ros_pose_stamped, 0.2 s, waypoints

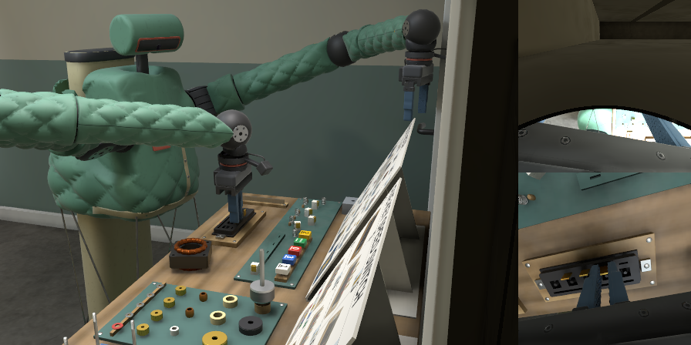R 592 -273 40, -1 4 -100, 22 -97 -4, 11. L 881 124 247, 0 0 -100, 0 -100 0, 110. Camera 1260 -1221 491, -51 81 -29, 85 53 -1
right_pose: {position: {x: 0.5919, y: -0.2731, z: 0.0398}, orientation: {x: -0.993, y: -0.113, z: 0.002, w: 0.022}}
right_gripper: {position: 0.0112}
left_pose: {position: {x: 0.8807, y: 0.1243, z: 0.2465}, orientation: {x: -1.000, y: 0.000, z: 0.001, w: 0.002}}
left_gripper: {position: 0.1100}

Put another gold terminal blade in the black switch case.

right_pose: {position: {x: 0.5920, y: -0.2718, z: 0.0362}, orientation: {x: -0.994, y: -0.113, z: 0.001, w: 0.005}}
right_gripper: {position: 0.0082}
left_pose: {position: {x: 0.8808, y: 0.1244, z: 0.2464}, orientation: {x: -1.000, y: 0.000, z: 0.001, w: 0.002}}
